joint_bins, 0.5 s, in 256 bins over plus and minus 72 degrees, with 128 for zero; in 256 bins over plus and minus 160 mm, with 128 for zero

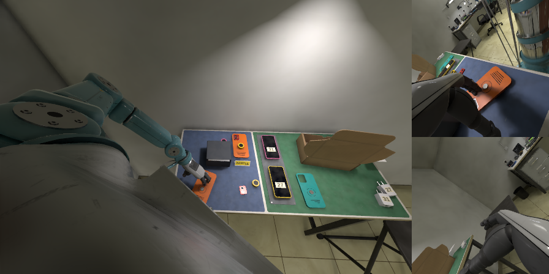R joints -13 32 -13 17 23 87 126, 201 -508 104, 81 57 11, 58 -81 -11, 96, tips 15 -12 123, 21 106 124, 4 106 125. L joints 49 62 -110 97 82 -11 -41, 267 286 30, -4 10 -99, -36 93 11, 87, tips 15 6 125, 21 -96 126, 4 -96 125. Torso joints 479. Base. Head 42 52. Camera 78 50 729, 46 41 -79, 67 -74 0

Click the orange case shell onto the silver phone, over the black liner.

129 128 128 125 128 129 129 255 128 128 128 128 128 128 128 128 128 129 135 133 139 118 121 137 245 128 128 128 128 129 128 128 127 128 128 128 128 128 128 128
